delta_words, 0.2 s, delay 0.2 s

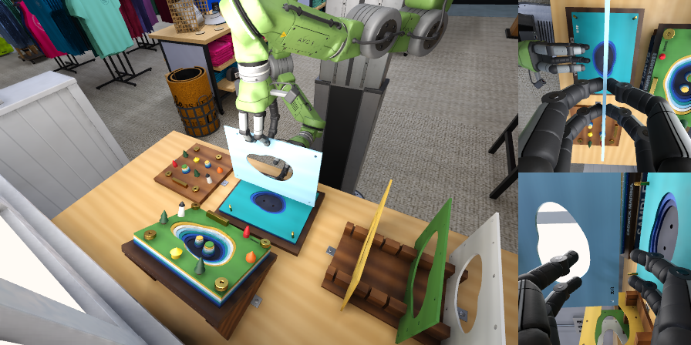R 22 499 486, -49 0 -87, 0 100 0, 61, tips 19 -38 147, 18 39 147, -18 38 147, -18 -39 147. L -27 339 449, 0 100 0, -50 0 -87, 0, tips 18 7 145, 18 -7 146, -18 -7 145, -18 7 146. Base. Camera 622, -7 71 70, 100 10 0

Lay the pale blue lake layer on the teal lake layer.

R left 1 tipaway 0 open 1t500500500i500500500m500500500r500500500 L left 1 down 1 tipaway 0t500481489i500529482m500528483r500470482 B500500500
